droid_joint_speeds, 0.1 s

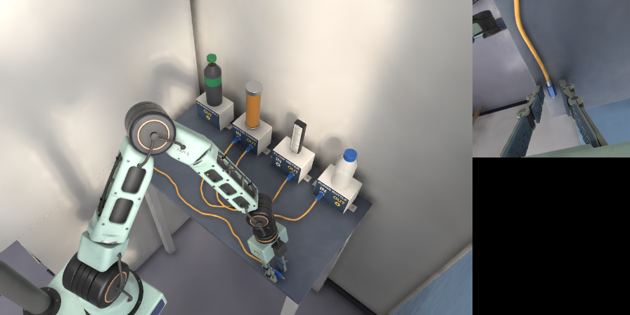R joints -4 41 -46 122 32 23 40, 344 -313 24, -6 -29 -95, 98 -20 0, 31. Torso joints 381. Base. Camera -61 -420 1167, 49 30 -82, 51 -86 0

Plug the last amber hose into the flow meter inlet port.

[0.00, 0.01, 0.00, 0.00, 0.00, 0.00, 0.00, 1.00, 0.000, 0.000, 0.000, 0.00]
